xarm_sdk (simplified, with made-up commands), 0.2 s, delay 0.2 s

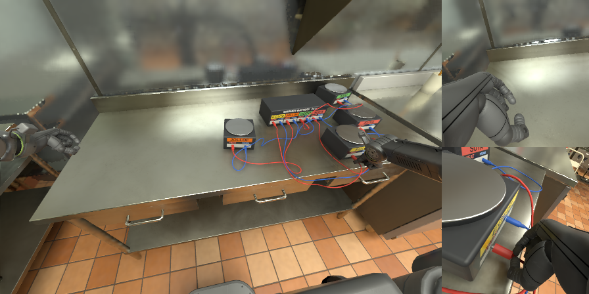R 464 -682 21, 34 11 -93, -6 -99 -14, 0, tips 12 32 90, 16 45 92, 6 37 55, -8 34 50, -18 33 45. L 560 362 209, 20 -51 -84, -94 -34 -2, 9, tips 14 -24 91, 14 -55 92, 5 -36 62, -8 -34 56, -18 -33 50. Base. Head -10 45. Camera 130 -16 563, 70 -12 -71, -17 -98 0
right.set_servo_cartesian([464.4, -682.0, 20.5, -171.3, -19.2, -6.4])
right.set_gripper_position(0)
right.move_thumb(11.9, 31.9, 90.2)
right.move_index(15.6, 45.1, 91.8)
right.move_middle(5.8, 36.8, 55.1)
right.move_ring(-8.1, 33.9, 49.5)
right.move_little(-17.7, 33.3, 44.8)
left.set_servo_cartesian([560.4, 361.9, 208.7, -178.6, -33.0, -71.2])
left.set_gripper_position(99)
left.move_thumb(14.5, -23.8, 90.6)
left.move_index(14.4, -55.4, 91.8)
left.move_middle(5.4, -36.3, 62.1)
left.move_ring(-8.3, -33.7, 55.6)
left.move_little(-17.8, -32.6, 50.0)
base.move(0.0, 0.0, 0.0)
head.move(-10.0, 44.9)

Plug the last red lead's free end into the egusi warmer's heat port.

right.set_servo_cartesian([464.8, -680.5, 21.9, -171.3, -19.3, -6.2])
right.set_gripper_position(6)
right.move_thumb(15.4, 41.4, 85.4)
right.move_index(18.0, 34.9, 85.6)
right.move_middle(5.8, 37.8, 52.3)
right.move_ring(-8.1, 34.9, 47.9)
right.move_little(-17.8, 34.2, 43.1)
left.set_servo_cartesian([561.7, 362.3, 207.9, -178.8, -33.1, -71.0])
left.set_gripper_position(102)
left.move_index(14.5, -55.8, 91.4)
left.move_middle(5.4, -36.3, 62.3)
left.move_ring(-8.4, -34.1, 54.9)
left.move_little(-17.3, -32.7, 49.4)
base.move(0.1, 0.0, 0.0)
